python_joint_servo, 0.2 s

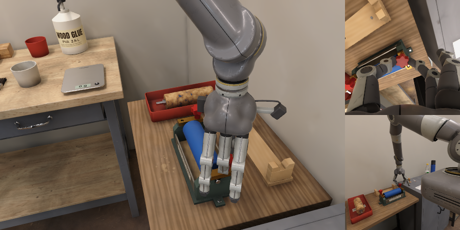R joints -19 54 -37 100 33 50 69, 608 -88 125, 0 0 -100, -57 -82 0, 26, tips 0 -27 175, 30 95 176, 0 23 177, -30 95 176. Torso joints 942. Base. Camera 389 -478 564, 21 79 -58, 95 -30 -7
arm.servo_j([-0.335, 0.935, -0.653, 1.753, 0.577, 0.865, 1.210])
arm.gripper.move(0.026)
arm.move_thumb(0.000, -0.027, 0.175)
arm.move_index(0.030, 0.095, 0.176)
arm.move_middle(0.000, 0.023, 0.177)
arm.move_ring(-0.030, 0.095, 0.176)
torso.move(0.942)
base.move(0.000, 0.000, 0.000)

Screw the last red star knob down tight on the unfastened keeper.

arm.servo_j([-0.417, 0.996, -0.771, 1.751, 0.687, 0.946, 1.612])
arm.gripper.move(0.012)
arm.move_thumb(0.000, -0.005, 0.167)
arm.move_middle(0.000, -0.010, 0.162)
